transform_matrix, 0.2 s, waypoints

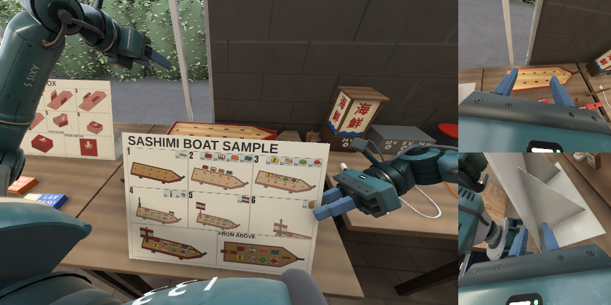R 358 -76 901, -46 77 -44, 84 21 -50, 30. L 512 383 1115, 84 -6 -54, -7 -100 0, 66. Base. Head 20 40. Camera 110 29 1218, 73 26 -64, 34 -94 0
right matrix: 0.290 0.839 -0.460 0.358 0.603 0.213 0.768 -0.076 0.743 -0.500 -0.445 0.901; gripper: 0.030
left matrix: 0.539 -0.071 0.840 0.512 -0.034 -0.997 -0.062 0.383 0.842 0.005 -0.540 1.115; gripper: 0.066
base: 0.000 0.000 0.000
head: 0.346 0.691

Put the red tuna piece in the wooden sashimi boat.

right matrix: 0.290 0.840 -0.458 0.355 0.603 0.211 0.769 -0.063 0.743 -0.499 -0.446 0.902
left matrix: 0.539 -0.071 0.840 0.512 -0.034 -0.997 -0.063 0.382 0.842 0.005 -0.540 1.115
head: 0.345 0.690
